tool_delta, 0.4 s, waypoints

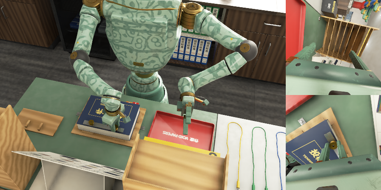R -130 1066 743, 0 100 0, -49 0 -87, 24. L 186 976 680, -10 21 -97, -4 -98 -21, 110. Base. Camera 1147, 0 75 66, 100 0 0

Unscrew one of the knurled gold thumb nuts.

R500500501501500501512 L500500500 B500500500
